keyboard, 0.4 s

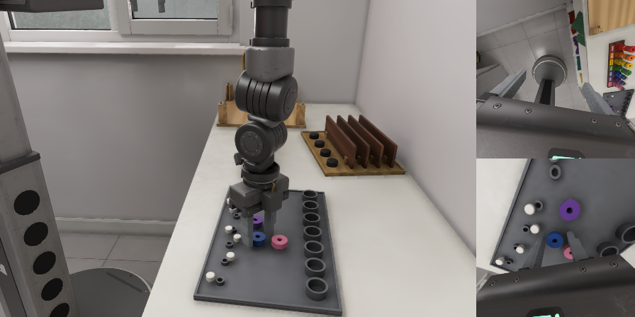R 40 442 588, 0 100 0, 78 0 62, 45. L -295 55 1279, 0 100 0, 85 0 -52, 110. Camera 473, 0 42 91, 100 0 0

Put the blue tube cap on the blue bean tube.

R> d1 f1 x40
